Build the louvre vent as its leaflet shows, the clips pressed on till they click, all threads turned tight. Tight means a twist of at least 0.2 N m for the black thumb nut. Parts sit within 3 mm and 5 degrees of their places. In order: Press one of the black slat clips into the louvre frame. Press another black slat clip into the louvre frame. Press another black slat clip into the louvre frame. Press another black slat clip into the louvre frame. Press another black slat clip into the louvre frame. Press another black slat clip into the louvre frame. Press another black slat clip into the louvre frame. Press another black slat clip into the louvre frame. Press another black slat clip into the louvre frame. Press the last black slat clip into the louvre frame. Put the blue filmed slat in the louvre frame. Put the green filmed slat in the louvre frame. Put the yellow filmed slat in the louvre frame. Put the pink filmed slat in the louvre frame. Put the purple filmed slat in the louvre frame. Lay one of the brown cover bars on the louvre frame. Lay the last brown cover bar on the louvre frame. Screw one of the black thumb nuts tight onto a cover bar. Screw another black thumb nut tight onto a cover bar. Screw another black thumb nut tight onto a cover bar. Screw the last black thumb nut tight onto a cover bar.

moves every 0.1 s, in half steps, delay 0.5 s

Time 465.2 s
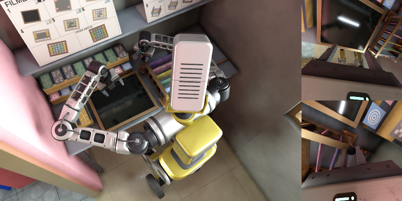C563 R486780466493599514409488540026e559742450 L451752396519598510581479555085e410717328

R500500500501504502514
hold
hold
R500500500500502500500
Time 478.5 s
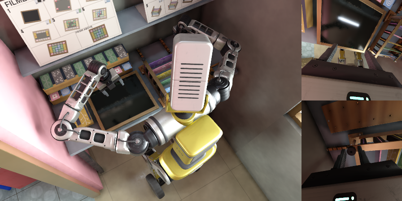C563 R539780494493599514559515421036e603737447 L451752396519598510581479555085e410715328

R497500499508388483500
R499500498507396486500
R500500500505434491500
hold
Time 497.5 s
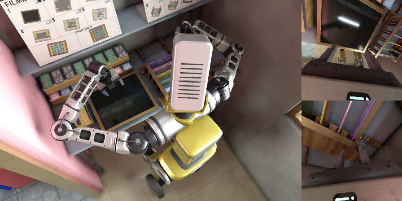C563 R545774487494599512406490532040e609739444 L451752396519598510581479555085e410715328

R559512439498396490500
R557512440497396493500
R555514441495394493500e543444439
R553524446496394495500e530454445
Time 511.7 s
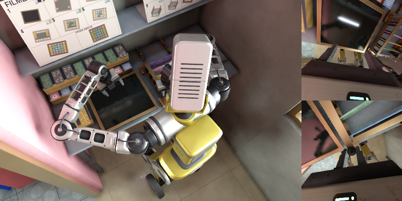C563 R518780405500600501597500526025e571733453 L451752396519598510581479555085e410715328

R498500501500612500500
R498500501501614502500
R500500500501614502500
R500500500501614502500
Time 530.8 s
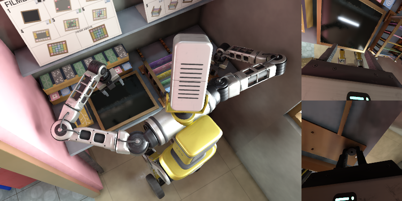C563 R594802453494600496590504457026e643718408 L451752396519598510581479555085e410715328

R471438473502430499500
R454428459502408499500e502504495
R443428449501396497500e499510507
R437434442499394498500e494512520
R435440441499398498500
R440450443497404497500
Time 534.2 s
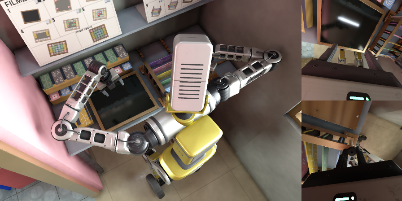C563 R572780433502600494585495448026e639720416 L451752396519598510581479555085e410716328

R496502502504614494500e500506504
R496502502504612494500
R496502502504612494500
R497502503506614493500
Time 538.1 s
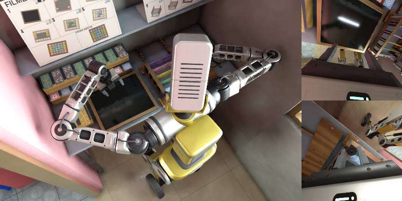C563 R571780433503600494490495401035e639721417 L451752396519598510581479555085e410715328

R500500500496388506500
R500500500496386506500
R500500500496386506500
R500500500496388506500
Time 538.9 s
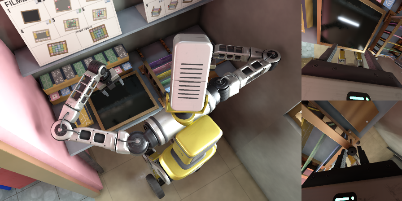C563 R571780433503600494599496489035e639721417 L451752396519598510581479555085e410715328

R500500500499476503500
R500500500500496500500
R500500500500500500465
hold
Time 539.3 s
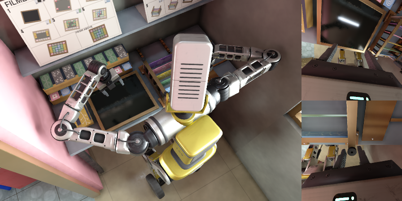C563 R571780433503600494568502573035e639721417 L451752396519598510581479555085e410715328

hold
hold
hold
hold
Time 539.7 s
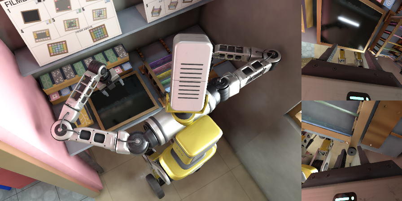C563 R571780433503600494552503585035e639720417 L451752396519598510581479555085e410715328

R500500500501546497500e501506502
R500500500502592495500
R500500500503612492500
R500500500505612491500
R499500498505612491500
R499498498505614491500
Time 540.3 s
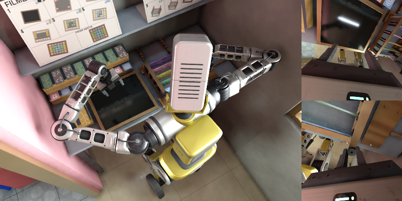C563 R571780433503600494552503585024e639720417 L451752396519598510581479555085e410715328

R497498499503614492500
R498498501503612492500
R498498501503612492500e497510508
R498498501503614492500
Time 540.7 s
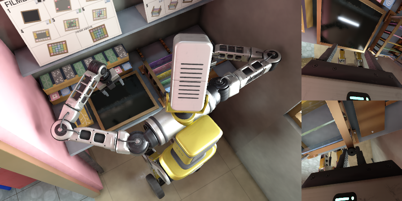C563 R572780433503600494596499528024e639721417 L451752396519598510581479555085e410715328

R498498501503614492500
R498500501503614492500
R497500503503612492500
R497500503503612492500
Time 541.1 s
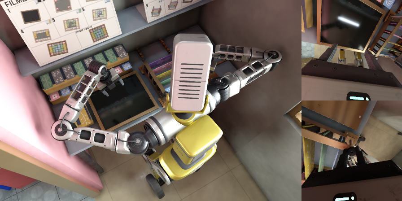C563 R572780433502600494590496457024e639720416 L451752396519598510581479555085e410715328

R497500503503614492500
R497500503504614494500
R497500503504612494500
R498500505506612493500
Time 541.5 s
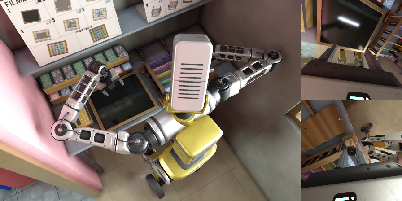C563 R572780433502600495518494402024e639721416 L451752396519598510581479555085e410715328

R500500504506614493500
R500500504508614492500
R500498504507614490500e498506505
R500498504504614489500
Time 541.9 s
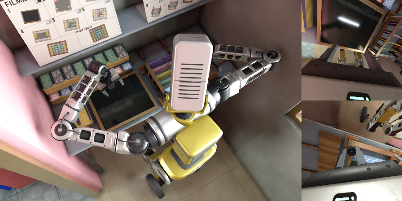C563 R572780433503600493439497421024e639721417 L451752396519598510581479555085e410715328

R500498504504612489500
R501498502504612489500
R501500502504614489500
R501500502503606492511
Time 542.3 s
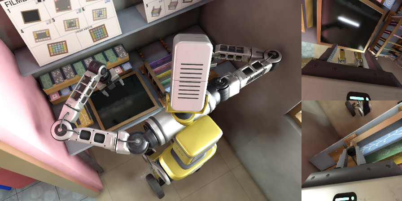C563 R571780433502600493402500481024e639720416 L451752396519598510581479555085e410715328

R501498502501566493500
R500500500498524496500
R500500500499504498500
hold
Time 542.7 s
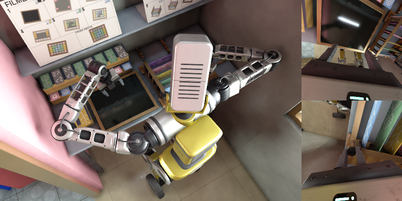C563 R571780433502600494427505568024e639720416 L451752396519598510581479555085e410716328

hold
hold
R500500500499454503500
R500500500496408506500e503508501
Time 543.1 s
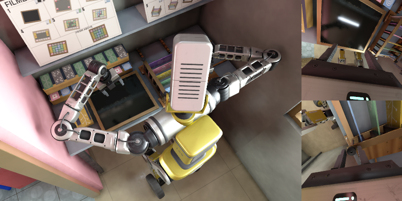C563 R571780433503600495469506595035e639720417 L451752396519598510581479555085e410716328

R500500500496388506500
R501500502496388506500
R502502499496386506500
R500500500496386506500
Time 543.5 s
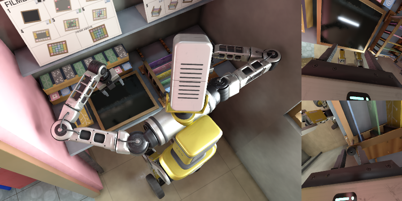C563 R571780433503600494466506594035e639720417 L451752396519598510581479555085e410716328

R500500500497388508500
R500500500497388508500
R500500500496386506500
R500500500496386506500
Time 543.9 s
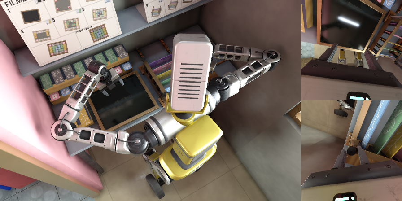C563 R571780433503600494409506540035e639721417 L451752396519598510581479555085e410715328

R498500501496388506500
R500500500497388508500
R500500500497386508500
R500500500496386506500e501504502
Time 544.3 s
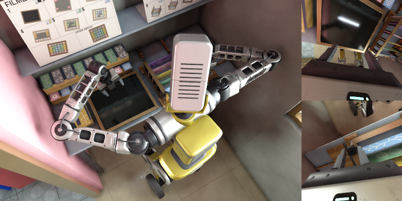C563 R572780433503600494409500459035e639721417 L451752396519598510581479555085e410715328

R500500500496388506500
R500500500496388506500
R500500500496386506500
R500500500496386506500
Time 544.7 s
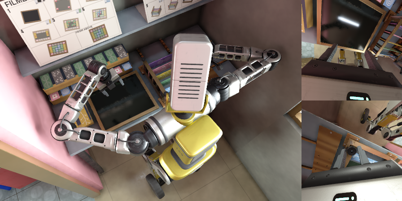C563 R571780433503600494469495405035e639720417 L451752396519598510581479555085e410715328

R500500500496388506500
R500500500497388508500
R500500500497386508500e502506499
R500500500496386506500
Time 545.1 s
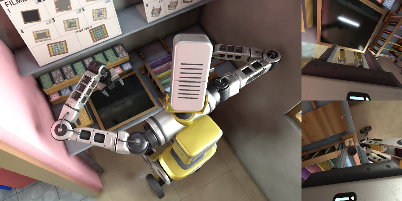C563 R571780433503600494540493409035e639721417 L451752396519598510581479555085e410715328

R500500500496388506500
R500500500496388506500
R500500500496386506500
R500500500498394505500
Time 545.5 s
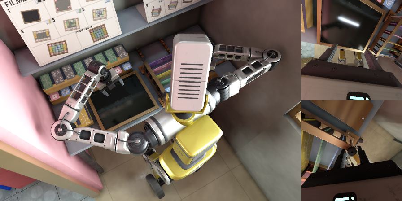C563 R571780433503600494598496479035e639720417 L451752396519598510581479555085e410715328

R500500500499434503500
R500500500498476501500
R500500500500496500500
R500500500500500500465
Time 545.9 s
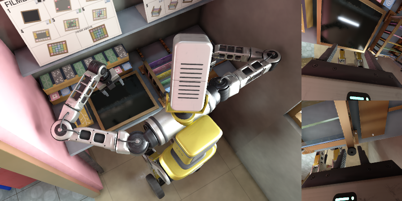C563 R571780433503600494581501558035e639721417 L451752396519598510581479555085e410715328

hold
hold
hold
hold
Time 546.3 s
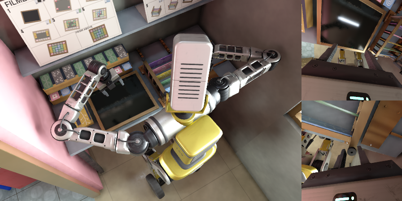C563 R571780433503600494552503585035e639721417 L451752396519598510581479555085e410715328

hold
R500500500501546497500
R500500500503592497500
R500500500504612494500
R500500500505612491500
R500500500505614491500e498506505
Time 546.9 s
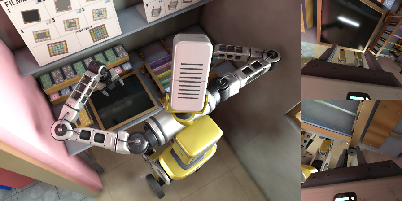C563 R571780433503600494552503585026e639721417 L451752396519598510581479555085e410715328

R500500500503614492500
R500500500503612492500
R500500500503612492500
R498500501503614492500
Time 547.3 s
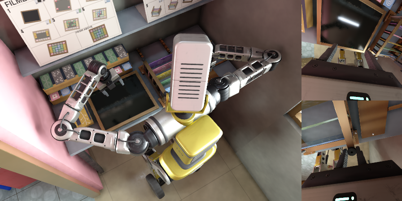C563 R571780433502600494593500537026e639720416 L451752396519598510581479555085e410715328

R498500501503614492500
R498500501501612493500
R498500501501612493500
R498500501501614493500e499510507
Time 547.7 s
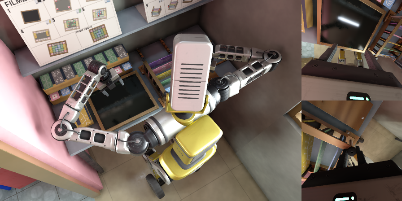C563 R572780433502600494594496466026e639721416 L451752396519598510581479555085e410715328

R498500501504614494500
R498500501504614494500
R498500501504612494500
R499500503504612494500
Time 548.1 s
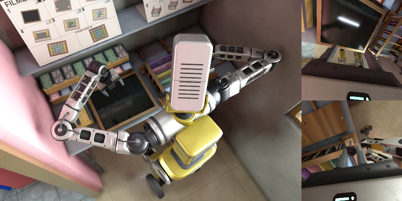C563 R572780433503600495538494408026e639720416 L451752396519598510581479555085e410715328

R499500503506614493500
R499500503505614491500
R499500503505612491500
R500500500503612492500
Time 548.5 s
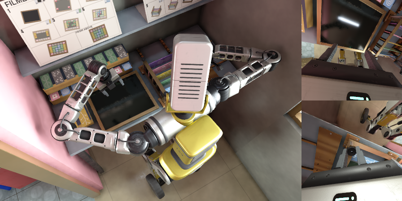C563 R572780433503600494448496415025e639721417 L451752396519598510581479555085e410716328

R500502500503614492500
R500502500503614492500
R500502500503614492500
R500502500503614492500e498506505
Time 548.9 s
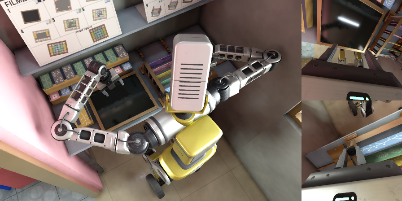C563 R572780433503600494402502481025e639721417 L451752396519598510581479555085e410716328

R500502500501606493510
R500500500500566496500
R500500500
hold
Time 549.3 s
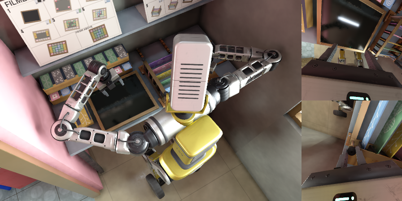C563 R572780433502600495420505560025e639720416 L451752396519598510581479555085e410716328

R500500500500500500500
hold
R500500500
R500500500500492500500
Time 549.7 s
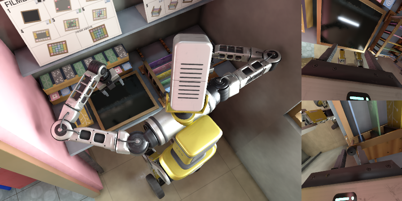C563 R571780433503600494469506595035e639721417 L451752396519598510581479555085e410716328

R500500500499454503500
R500500500498412505500
R500500500496392506500
R500500500496388506500
R500500500496386506500
R500500500496386506500e501504502
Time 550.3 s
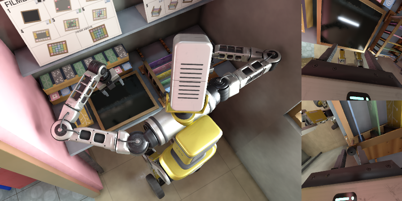C563 R571780433503600494467506594035e639721417 L451752396519598510581479555085e410716328

R500500500496388506500
R501500502497388508500
R501500502497386508500
R500500500498386505500
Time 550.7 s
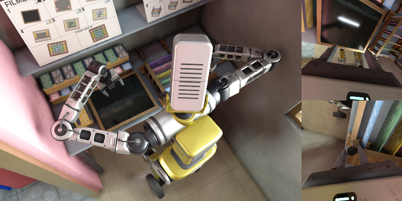C563 R571780433503600494413506549035e639720417 L451752396519598510581479555085e410716328

R500500500498388505500
R500500500496388506500
R500500500496386506500e501506502
R498500501496386506500
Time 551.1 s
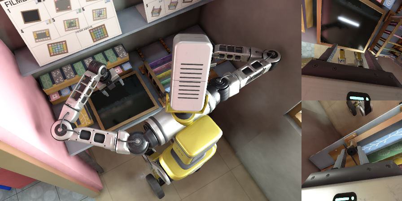C563 R571780433503600494405501469035e639721417 L451752396519598510581479555085e410716328

R498500501496388506500
R500500500496388506500
R500500500496386506500
R500500500496386506500
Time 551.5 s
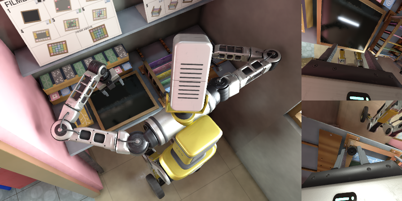C563 R572780433503600494459496409035e639720417 L451752396519598510581479555085e410716328

R500500500496388506500
R501500497496388506500
R501500497496386506500
R500500500496386506500e501506502
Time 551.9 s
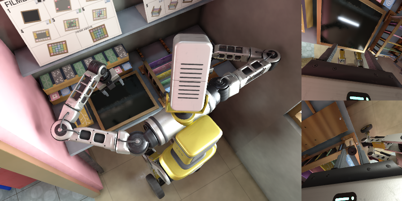C563 R571780433503600495540494409035e639721417 L451752396519598510581479555085e410715328

R500500500496388506500
R500500500496396506500
R500500500497432503500
hold
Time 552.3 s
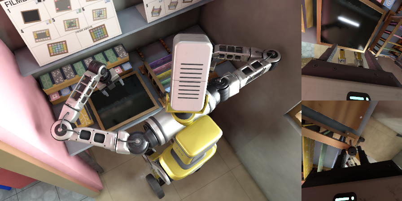C563 R571780433503600495591495459035e639721417 L451752396519598510581479555085e410716328

hold
R500500500500500500465
hold
hold
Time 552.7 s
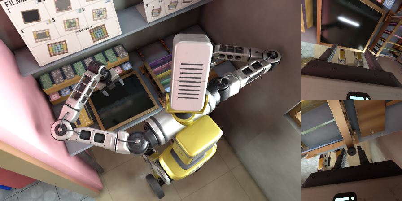C563 R571780433503600494588500547035e639721417 L451752396519598510581479555085e410715328

hold
hold
hold
R500500500501544497500
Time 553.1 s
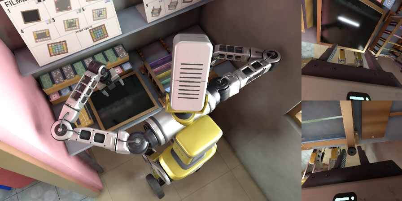C563 R571780433503600494582501557029e639721417 L451752396519598510581479555085e410715328

R500500500502588495500
R500500500504606494500
R500500500505606491500
R500500500505606491500
R500500500503606492500
R500500500503606492500
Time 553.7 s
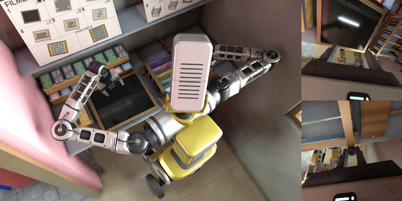C563 R571780433503600494584500555024e639721417 L451752396519598510581479555085e410715328

R498500501502606490500e498508510
R498500501502606490500
R498500501501606493500
R498500501501606493500
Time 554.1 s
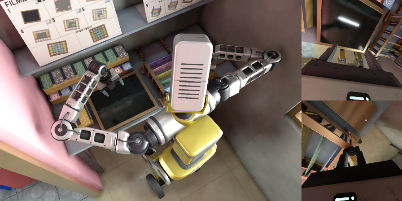C563 R572780433502600494596496471024e639720416 L451752396519598510581479555085e410715328

R498500501503608492500
R498500501503608492500
R499500503504606494500
R497500503504606494500
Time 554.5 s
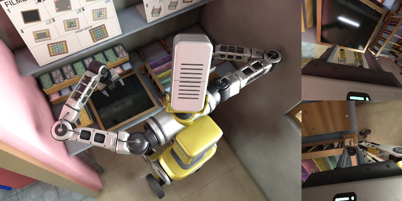C563 R572780433503600495547494412024e639721416 L451752396519598510581479555085e410716328

R497500503504606494500e500506504
R499500503506606493500
R499500503506608493500
R499500503505608491500
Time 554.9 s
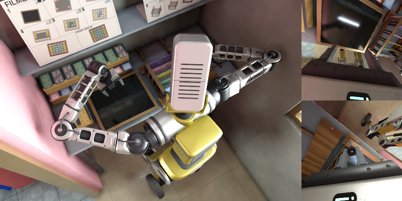C563 R572780433503600494480495402024e639720417 L451752396519598510581479555085e410716328

R499500503505608491500
R499500503505610491500
R501500502503604492500
R500498500502568495500
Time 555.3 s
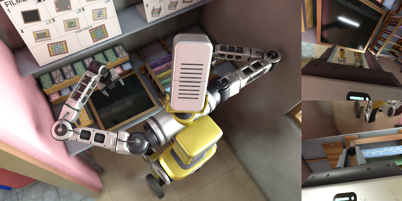C563 R572780433503600494412499452024e639721416 L451752396519598510581479555085e410715328

R500498500501528497500
hold
hold
hold
